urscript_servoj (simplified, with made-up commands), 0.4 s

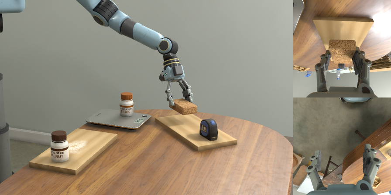R joints 29 0 86 0 -115 0, 515 -241 400, 0 0 -100, 0 100 0, 104. L joints 17 43 45 62 -48 -40, 483 642 265, 50 0 -87, 0 100 1, 60. Torso joints 706. Camera 2042 -255 828, -86 42 -29, 43 90 1
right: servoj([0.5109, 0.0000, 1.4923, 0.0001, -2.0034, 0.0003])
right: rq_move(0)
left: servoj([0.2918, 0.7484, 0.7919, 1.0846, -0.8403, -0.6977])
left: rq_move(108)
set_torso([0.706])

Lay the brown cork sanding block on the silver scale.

right: servoj([0.5084, 0.0004, 1.4974, 0.0005, -2.0048, 0.0000])
left: servoj([0.1839, 0.7754, 0.9706, 1.0426, -0.8384, -0.5246])
left: rq_move(122)
